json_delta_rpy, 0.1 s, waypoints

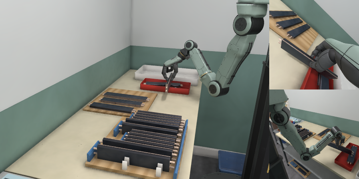R 470 -285 942, 1 -1 -100, 100 -4 1, 10, tips 20 41 148, 31 71 149, 8 70 149, -13 50 69. Base. Camera 417 1432 1443, 16 -93 -33, -98 -18 2

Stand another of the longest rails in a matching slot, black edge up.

{"arm": {"position": {"x": 9.8, "y": 113.6, "z": 10.0}, "rotation": {"roll": 0.5, "pitch": 0.2, "yaw": 3.5}, "grip": 0.00, "thumb": {"thumb_x": 2.0, "thumb_y": 21.3, "thumb_z": -7.7}, "index": {"index_x": -1.8, "index_y": -11.1, "index_z": -4.0}, "middle": {"middle_x": -0.9, "middle_y": -10.3, "middle_z": -4.7}, "ring": {"ring_x": 0.0, "ring_y": 1.0, "ring_z": -1.7}}}
